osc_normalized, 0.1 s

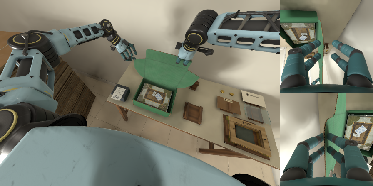R 575 -66 391, 49 -4 -87, -87 6 -49, 0, tips 19 -6 131, 19 7 130, -19 7 131, -19 -6 131. L 614 235 302, 22 -57 -79, 97 8 21, 25, tips 19 20 131, 19 -21 131, -19 -21 131, -19 20 131. Base. Camera 117 22 729, 48 15 -87, 31 -95 0

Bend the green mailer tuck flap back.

[-0.045, 0.003, -0.035, -0.004, -0.098, 0.002, 1.00, 0.000, 0.000, 0.000, 0.000, 0.000, 0.000, 0.000, 0.000, 0.000, 0.000, 0.000, 0.000, -0.002, 0.000, 0.001, 0.000, 0.000, 0.000, 0.55, 0.000, 0.000, 0.000, 0.000, 0.000, 0.000, 0.000, 0.000, 0.000, 0.000, 0.000, 0.000, 0.000, 0.000, 0.000]
